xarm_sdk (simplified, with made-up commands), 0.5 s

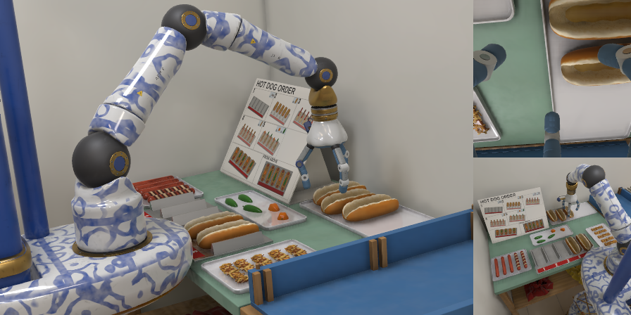R 593 33 99, 2 -1 -100, 83 -56 3, 93, tips 0 -55 147, 47 27 147, -47 27 147. Base. Camera -298 -1445 609, 40 89 -24, 90 -43 -9
arm.set_servo_cartesian([592.6, 32.6, 99.3, 178.5, -0.2, 56.1])
arm.set_gripper_position(557)
arm.move_thumb(0.0, -54.7, 146.8)
arm.move_index(47.2, 27.1, 146.6)
arm.move_middle(-47.2, 27.4, 146.8)
base.move(0.0, 0.0, 0.0)

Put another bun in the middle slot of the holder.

arm.set_servo_cartesian([669.3, 0.9, 102.7, 178.3, -2.1, 19.3])
arm.set_gripper_position(559)
arm.move_thumb(0.0, -54.6, 146.7)
arm.move_index(48.1, 27.7, 146.6)
arm.move_middle(-47.4, 27.6, 146.8)
base.move(0.1, 0.1, 0.0)
